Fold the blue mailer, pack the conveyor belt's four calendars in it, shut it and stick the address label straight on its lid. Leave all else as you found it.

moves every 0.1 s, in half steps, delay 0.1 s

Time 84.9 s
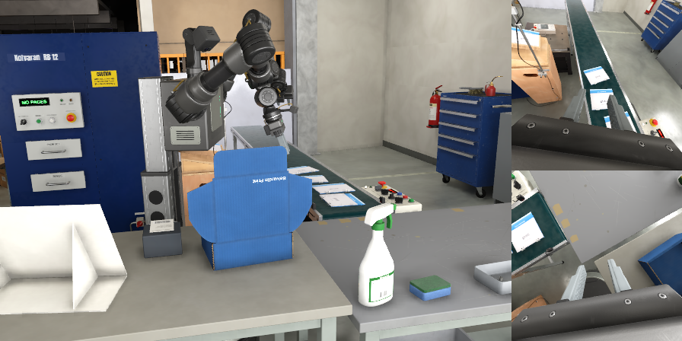C513 R532580661534594497490500400040e500484609 L536547803515557581598500481040e503455773

B555503553
B549503547
B539502540
R495498499 B531502530
R493496497 B520501519
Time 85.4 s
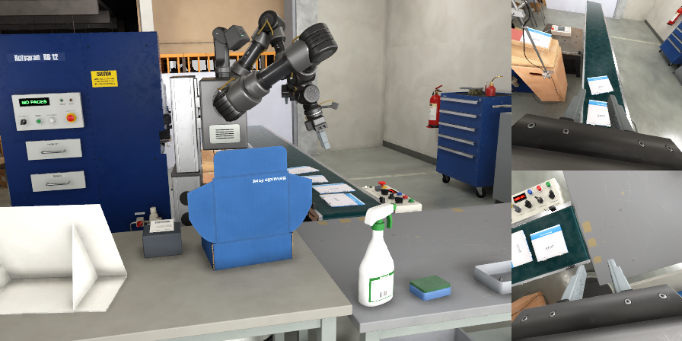C513 R568580681534594503509500400040e550484626 L546547822500557582600500500040e520455787

L495496496 B510501508
R492498495
hold
hold
hold
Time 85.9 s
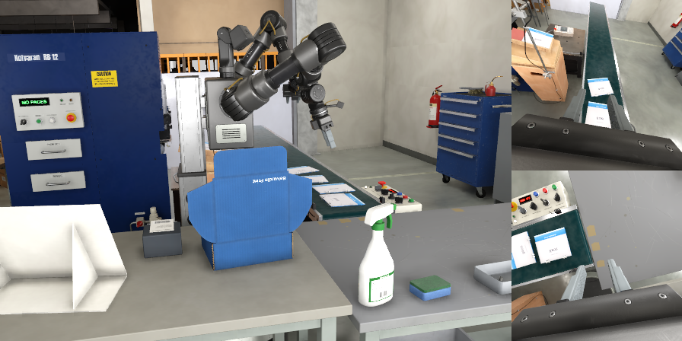C513 R572579683534594504511500401040e558484630 L547546824498557582600500502040e523455789

R504500502
hold
hold
R497520549498500513500 L513526499476500498500 B500500500
R497540600496498528500 L532554502450500498500
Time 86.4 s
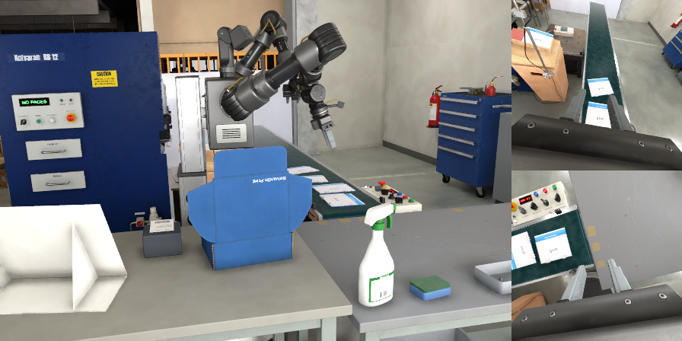C513 R572580684533594504511500401040e558484630 L547547824498558581600500502040e523455790

R499548629495498534500 L543568509439498500500
R500548631496498533500e539540614 L541568510439500500500e489540659
R498550620497498530500 L537562499440500497500e489564671
R496554610498498524500 L534554491441498496500e484582666
R498560609499498514500 L535554493441498496500e481598654
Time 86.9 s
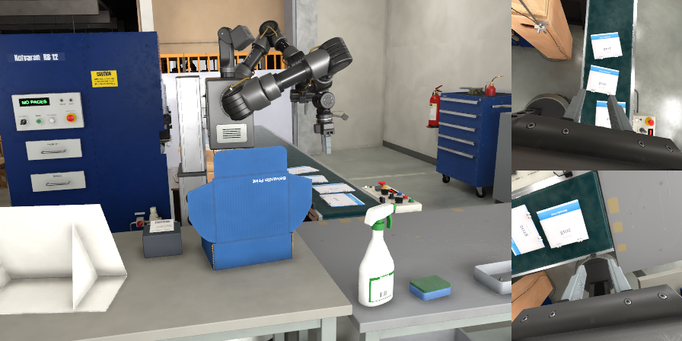C513 R572593717504600500513499401040e570493659 L557564824499592539600500503040e521463828

R504568610 L536562497442500497500e481610638
R506572611500498500500 L538576505457500498500e497604595
R507572608 L543588509473498498500e521598555
R507574604502498499500 L546598507487498498500e539592530
R505568593 L546606507e549590512
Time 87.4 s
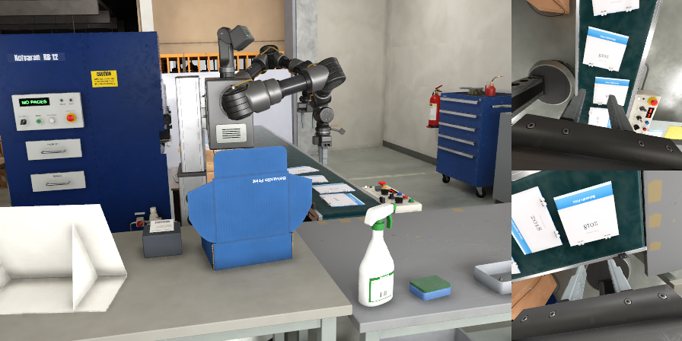C513 R573612747499600499514499401040e571510690 L568583825500600500600500505040e521490857

R503542559 L546612510e551588499
R502514522 L545616513e548590494
L544614511e543594493
L541606506e538580486
L525568503
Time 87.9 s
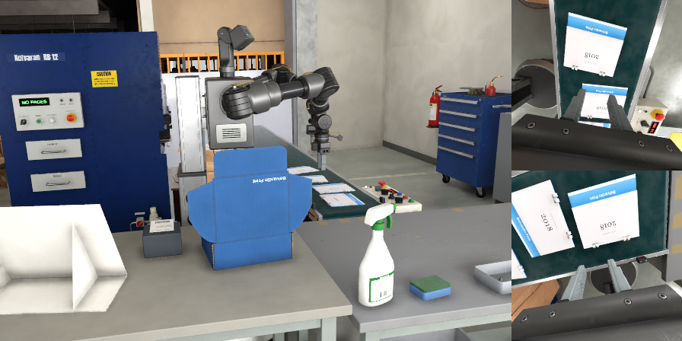C513 R573619757500600500515500401040e567519703 L580614828499600500600501505040e533514857

L510522501
hold
hold
L501500497500498500500
hold
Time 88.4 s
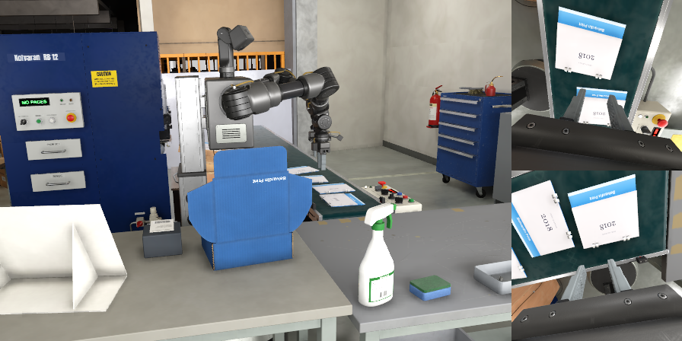C513 R573619757500600500515500401040e567519703 L582619829500600500600500505040e536520856

R503502501 L502500499500500500500
hold
hold
hold
hold
R501524502 L502526499
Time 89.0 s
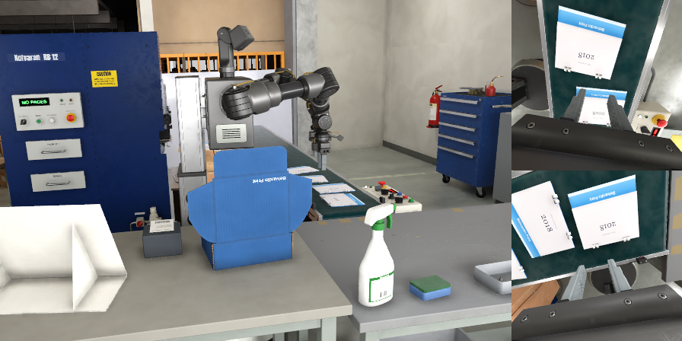C513 R574619757500600500515500401040e567519703 L582619828500600500600500505040e536520856

R500550504e505548504 L504550500
R499562505e505566504 L504562500
R500564504e501560509 L507566500
R501578502e495568510 L503580501
R500590500e492582507 L500590500
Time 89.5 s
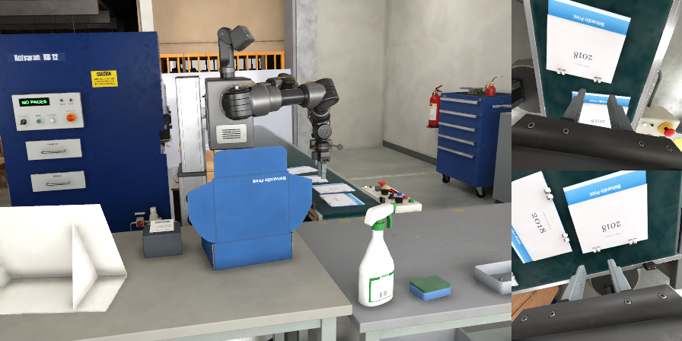C513 R574631758499600500515500401040e567531705 L583632828499600500600501505040e539528854

R497590499e490584503 L497588499e504576491
R500574500e489574505 L502574499e501566490
R500550500e491550501 L498552501e501542490
R499530498502500499460 L499530498501500497460
R499514498 L499512498
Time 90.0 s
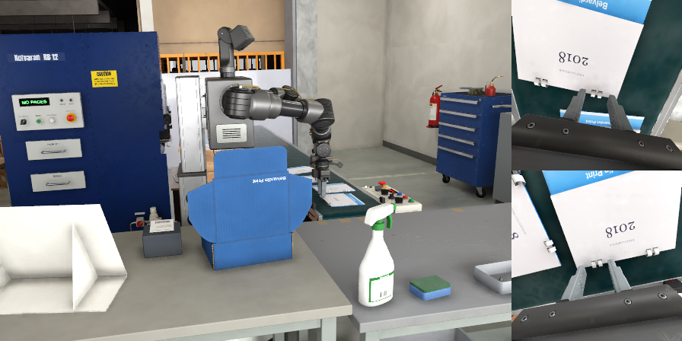C513 R574652758499600500515500401040e565550707 L583652828499600500600501505040e542543850

L499502498500500500500
hold
L501502502
hold
R501498502 L501500502
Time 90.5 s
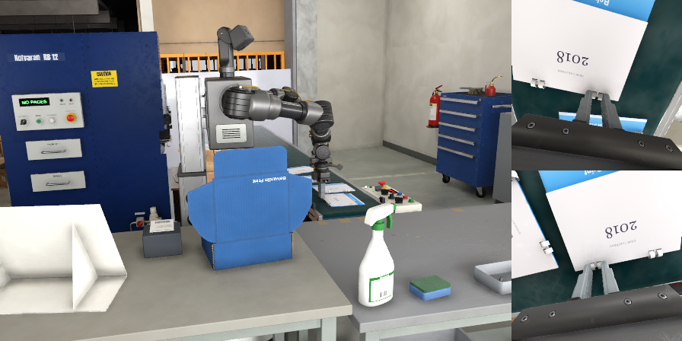C513 R573653758500600500515500401018e565551706 L583653828500600500600500505018e542544850

R501486502 L501486502
R500464500 L501464502
R499428498 L500428500
R500398496 L498396497
R502386487 L494382490500506500500
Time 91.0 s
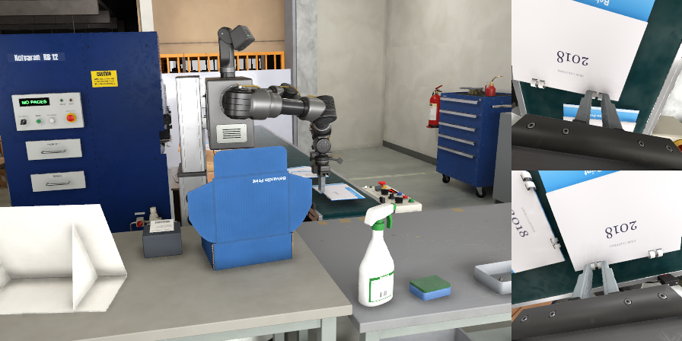C513 R574643758500600501515501401018e567546705 L584643828500600500600500505018e540539852

R502386476500504500500 L492384484500512500500e487420510
R502390461498508501500e520414453 L490388476501518502500
R502396450498510501500e516406448 L488388468501522502500
R502396445498510501500e511406444 L485388464501524502500
R501400443500510500500e503404442 L483390464501526502500
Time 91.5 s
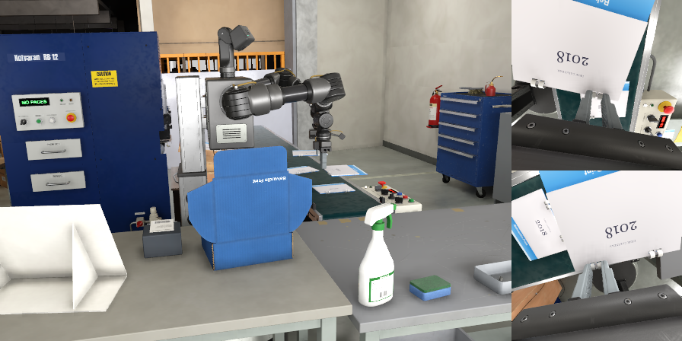C513 R574614749500600501509501400018e572523694 L581612823501600500600499491018e536519855

R501400443500510500500e495404442 L484392465501526502500
R503398442498510501500e492412440 L485390464499526503500e486418481
R504398444498510501500e487420440 L485390464499526503500e484416477
R504398444498510501500e476410442 L484390463500526500500e480412470
R503398442498512501500e468410440 L482392459500526500500e477410465
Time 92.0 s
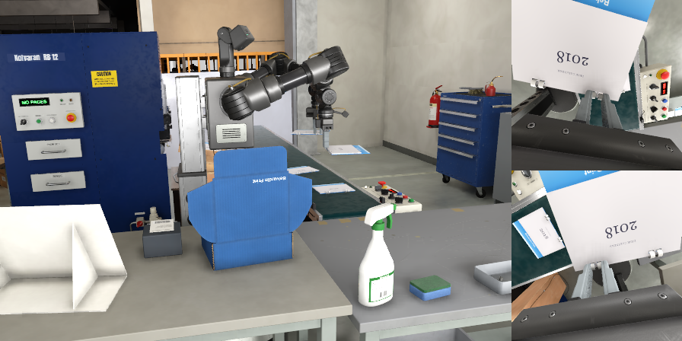C513 R575587734500600501500501400018e571500678 L577583813500600500595500468018e533499852

R500402439498512501500 L480396456501528502500e477420462
R502404433500512500500e462426429 L479402450501534502500e476422456
R504412425500514500500e455426426 L477412443500542500500e474422453
R504420414500516500500e459440420 L475418436500548500500e475430452
R502430407498518501500e453448419 L471422433500550500500
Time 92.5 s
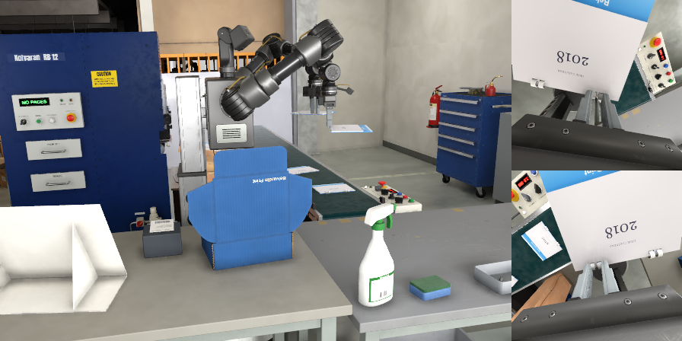C513 R576562717500600501488501401018e561479659 L571558800501600500579500439018e526477842

R505436404498518501500e447450420 L472426430501550502500
R505440404498518501500e448460422 L472434435501548502500
R506440405500518500500e442462428 L482458459500530500500
R504444411500518500500e438462440
R502464445
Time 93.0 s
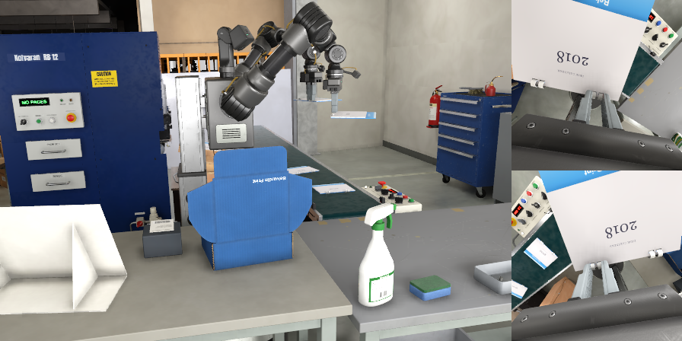C513 R577545691500600501471501404018e548467637 L565542785500600500552500415018e521464831

R501486483497504499500
hold
hold
hold
R498500497 L498498497
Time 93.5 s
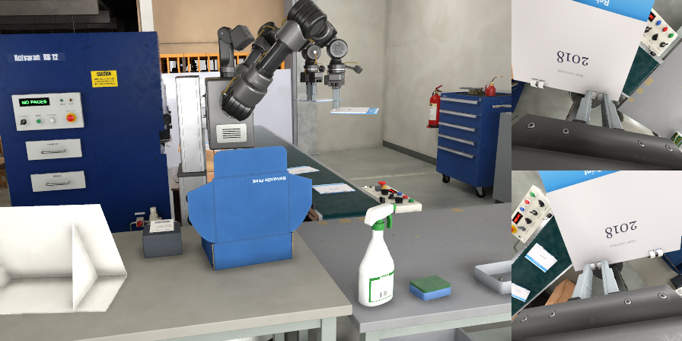C513 R577542687500600500468500405018e542464633 L566543786500600500552500415018e521464831

B496500496
B486500485
B472501470
B459502456
L486492492 B449502447
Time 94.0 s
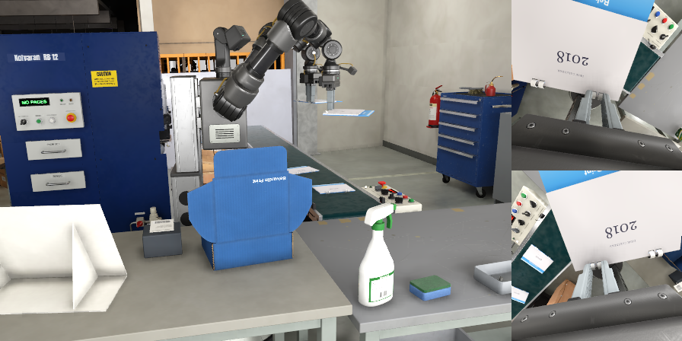C513 R567543679499600500462500408018e532464628 L562543779499600500547500412018e520464827

R489494493 B443503441
B442503437
L502500503 B445503441
B451502449
B461502460
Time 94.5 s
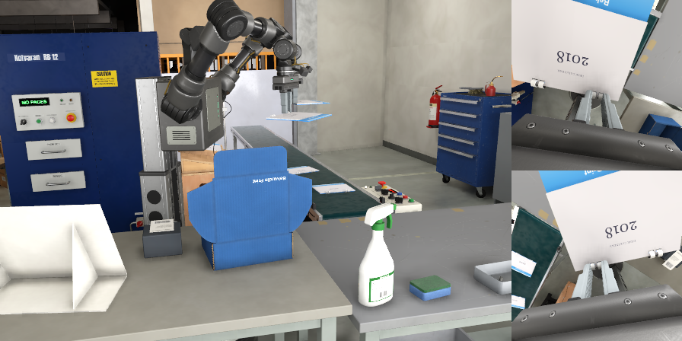C513 R523542655500600501443501418018e480464614 L540542754500600500526500403018e511464811

R504502502498500501500 B474501473
R505502501 L505502501 B489500488
R512502504 L509504504 B499500493
B504500484
R504502500 B507500471
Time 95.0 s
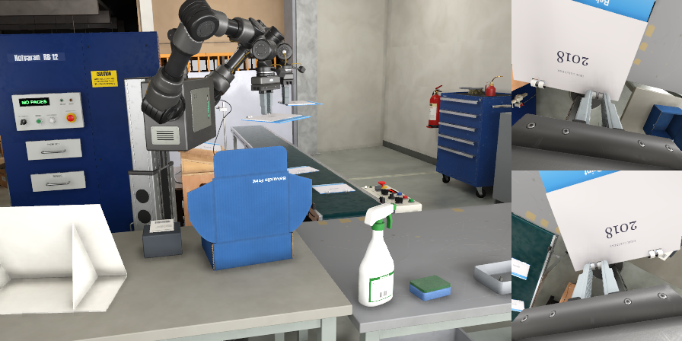C513 R509542650500600500437500423018e458464612 L534542747500600500519500402018e507464805

B508500460
L493496492 B510500450
B512500442
R502500499 L503500498 B513500434
B514499429
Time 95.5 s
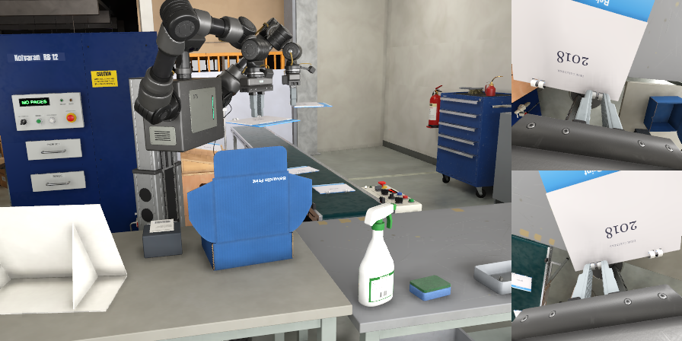C513 R499542632500600500424500435018e445464605 L540542723500600500501500400018e523464788

B515499424
B516499421
B516499420
R497498499 L497498499 B516499420
L500500500500502500500 B516499423
